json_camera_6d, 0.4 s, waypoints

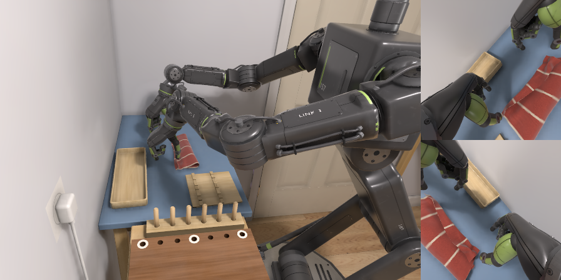R -187 -36 1066, 16 83 54, -86 39 -34, 38, tips 14 10 125, 15 83 126, 6 44 74, -10 41 65, -22 40 57. L -146 54 914, 15 83 53, 98 -7 -17, 38, tips 15 -10 124, 14 -83 125, 6 -44 74, -10 -41 65, -22 -39 58. Base. Camera 565, 7 -86 -50
{"right": {"position": [-0.187, -0.036, 1.066], "rotation": [0.489, 0.409, -0.770, -0.858, 0.385, -0.340], "gripper": 0.038, "thumb": [0.014, 0.010, 0.125], "index": [0.015, 0.083, 0.126], "middle": [0.006, 0.044, 0.074], "ring": [-0.010, 0.041, 0.065], "little": [-0.022, 0.040, 0.057]}, "left": {"position": [-0.146, 0.054, 0.914], "rotation": [0.102, -0.551, 0.828, 0.983, -0.073, -0.169], "gripper": 0.038, "thumb": [0.015, -0.010, 0.124], "index": [0.014, -0.083, 0.125], "middle": [0.006, -0.044, 0.074], "ring": [-0.010, -0.041, 0.065], "little": [-0.022, -0.039, 0.058]}, "base": [0.000, 0.000, 0.000]}

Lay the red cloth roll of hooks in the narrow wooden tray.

{"right": {"position": [-0.173, -0.048, 1.064], "rotation": [0.442, 0.478, -0.759, -0.895, 0.183, -0.406], "gripper": 0.038, "thumb": [0.015, 0.010, 0.125], "index": [0.014, 0.083, 0.126], "middle": [0.006, 0.044, 0.074], "ring": [-0.010, 0.040, 0.066], "little": [-0.021, 0.039, 0.059]}, "left": {"position": [-0.131, 0.044, 0.911], "rotation": [0.049, -0.504, 0.862, 0.997, 0.082, -0.009], "gripper": 0.038, "thumb": [0.015, -0.010, 0.124], "index": [0.014, -0.083, 0.125], "middle": [0.006, -0.044, 0.074], "ring": [-0.010, -0.040, 0.066], "little": [-0.022, -0.039, 0.060]}, "base": [0.000, 0.000, 0.000]}
